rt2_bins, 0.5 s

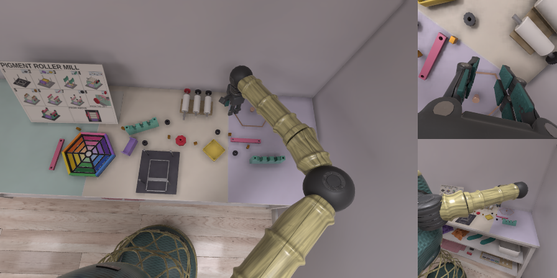R 886 -275 105, 0 0 -100, 88 47 0, 40. Base. Camera 364 -211 1000, 36 2 -93, 18 -98 5

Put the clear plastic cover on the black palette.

0 166 58 117 128 127 116 163 128 128 128
